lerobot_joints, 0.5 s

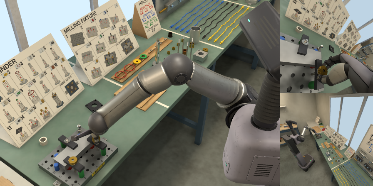R joints 133 -12 7 85 -44 -53 115, 561 -137 933, 0 0 -100, 32 -95 0, 24, tips 13 20 105, 20 57 106, 5 57 106, -8 34 55. Torso joints 752. Base. Camera 335 636 1819, 6 -76 -65, -100 -8 -1
{"j1.pos": 132.6, "j2.pos": -12.2, "j3.pos": 7.2, "j4.pos": 84.9, "j5.pos": -44.5, "j6.pos": -52.8, "j7.pos": 115.1, "grip.pos": 30, "thumb_x.pos": 12.7, "thumb_y.pos": 20.2, "thumb_z.pos": 104.8, "index_x.pos": 20.0, "index_y.pos": 56.8, "index_z.pos": 105.8, "middle_x.pos": 4.9, "middle_y.pos": 56.5, "middle_z.pos": 105.6, "ring_x.pos": -8.3, "ring_y.pos": 33.5, "ring_z.pos": 55.2, "t1.pos": 752.5, "forward.pos": 0.0, "left.pos": 0.0, "turn_left.pos": 0.0}

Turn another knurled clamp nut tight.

{"j1.pos": 132.7, "j2.pos": -12.1, "j3.pos": 7.2, "j4.pos": 85.0, "j5.pos": -44.5, "j6.pos": -52.7, "j7.pos": 115.1, "grip.pos": 8, "thumb_x.pos": 14.9, "thumb_y.pos": 43.6, "thumb_z.pos": 96.3, "index_x.pos": 18.8, "index_y.pos": 44.8, "index_z.pos": 101.1, "middle_x.pos": 5.0, "middle_y.pos": 45.8, "middle_z.pos": 100.3, "ring_x.pos": -8.3, "ring_y.pos": 33.7, "ring_z.pos": 50.3, "t1.pos": 752.5, "forward.pos": 0.1, "left.pos": 0.1, "turn_left.pos": 0.0}
